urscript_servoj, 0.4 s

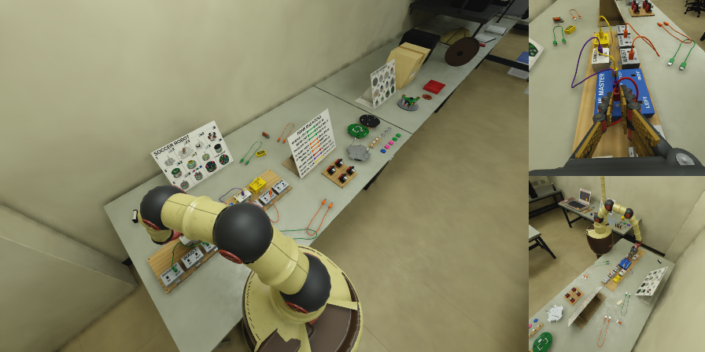R joints -23 42 53 63 -53 65 -22, 541 1 102, -4 -81 -59, -100 5 1, 12. Torso joints 359. Base. Camera 34 143 1083, 44 -42 -79, -69 -72 1
servoj([-0.4030, 0.7331, 0.9189, 1.1031, -0.9196, 1.1410, -0.3863])
rq_move(232)
set_torso([0.359])
set_base([0.000, 0.000, 0.0000])

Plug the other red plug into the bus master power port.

servoj([-0.4121, 0.7562, 0.9161, 1.0888, -0.9212, 1.1387, -0.3819])
rq_move(255)
